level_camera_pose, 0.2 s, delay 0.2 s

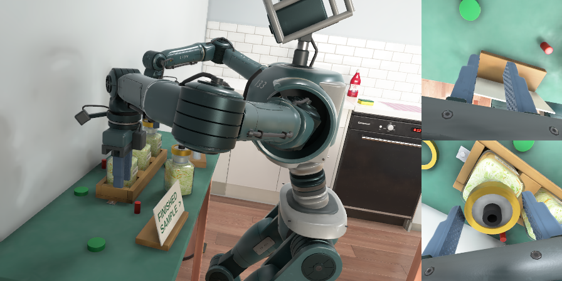R -172 332 1157, 0 100 0, 61 0 -79, 69. L -157 334 690, 0 100 0, 14 0 99, 30. Base. Camera 485, 4 31 95, 99 -11 0
R457583539500600500561500421069 L461584423500600500514500599030 B500500500

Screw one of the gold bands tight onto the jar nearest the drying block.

R457583539500600500600500499069
